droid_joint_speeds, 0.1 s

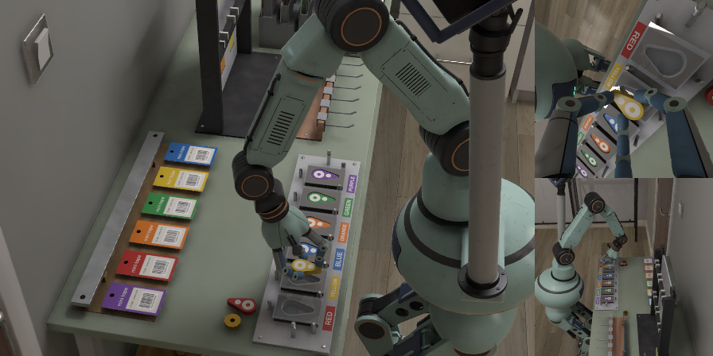R joints -26 24 124 9 47 19, 228 176 868, -42 -1 -91, 91 1 -42, 35, tips 0 -25 145, 23 12 146, -23 12 146. Torso joints 255. Base. Camera 87 1254 2121, 15 -71 -68, -98 -20 0

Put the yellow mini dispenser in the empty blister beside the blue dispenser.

[-0.01, -0.01, 0.01, 0.00, -0.01, 0.01, 0.86, 0.000, 0.000, 0.000, 0.000, 0.000, 0.000, 0.000, 0.000, 0.000, 0.000, 0.000, 0.000, 0.00]
